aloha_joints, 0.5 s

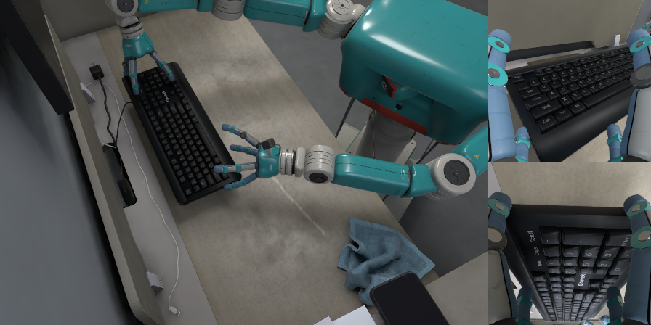R joints 95 80 -66 33 -73 104 49, 545 -605 839, 13 29 -95, -36 91 22, 126, tips 0 -73 123, 70 0 124, 0 72 123, -72 0 123. L joints 99 8 -60 53 -103 14 -37, 643 -244 876, 45 -88 -12, -49 -36 79, 126, tips 0 73 123, 73 0 123, 0 -76 121, -73 0 123. Torso joints 177. Camera 1003 77 1642, -42 -31 -85, -60 80 0
[1.725, 0.143, -1.055, 0.928, -1.806, 0.239, -0.649, 1.00, 0.000, 0.073, 0.123, 0.073, 0.000, 0.123, 0.000, -0.076, 0.121, -0.073, 0.000, 0.123, 1.660, 1.395, -1.143, 0.574, -1.270, 1.809, 0.863, 1.00, 0.000, -0.073, 0.123, 0.070, 0.000, 0.124, 0.000, 0.072, 0.123, -0.072, 0.000, 0.123, 0.177]

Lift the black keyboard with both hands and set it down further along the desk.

[1.669, -0.015, -1.054, 0.851, -1.898, 0.132, -0.622, 0.95, 0.000, 0.073, 0.123, 0.073, 0.000, 0.123, 0.000, -0.029, 0.128, -0.073, 0.000, 0.123, 1.542, 1.408, -1.127, 0.484, -1.221, 1.779, 0.688, 0.92, 0.000, -0.044, 0.128, 0.053, 0.000, 0.128, 0.000, 0.072, 0.123, -0.072, 0.000, 0.123, 0.177]
